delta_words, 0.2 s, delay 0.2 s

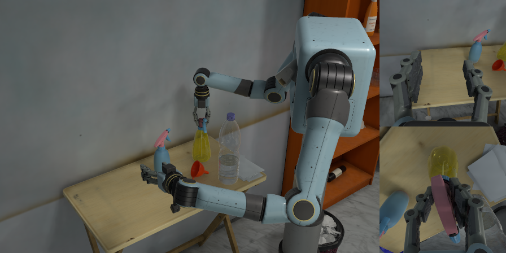R 47 995 1772, 0 100 0, 100 0 -3, 21. L -122 837 1194, -48 22 85, 87 4 48, 62. Camera 1187, 0 50 87, 100 1 0

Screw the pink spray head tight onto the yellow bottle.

R right 1 down 13 tipnear 1 cw 53 close 20 L left 1 away 1 tipaway 0
